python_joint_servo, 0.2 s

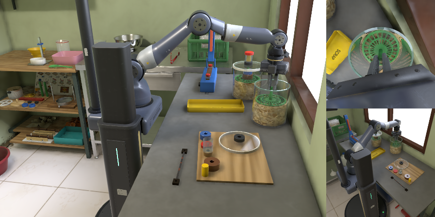R joints 82 62 36 0 83 116, 149 -630 172, 1 0 -100, -32 -95 -1, 12. Torso joints 574. Base. Camera -1236 -492 681, 88 24 -41, 25 -97 -5
arm.servo_j([1.433, 1.075, 0.625, 0.006, 1.443, 2.031])
arm.gripper.move(0.012)
torso.move(0.574)
base.move(0.000, 0.000, 0.000)

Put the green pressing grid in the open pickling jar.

arm.servo_j([1.433, 1.077, 0.622, 0.006, 1.445, 2.031])
arm.gripper.move(0.028)
base.move(0.000, 0.000, 0.001)
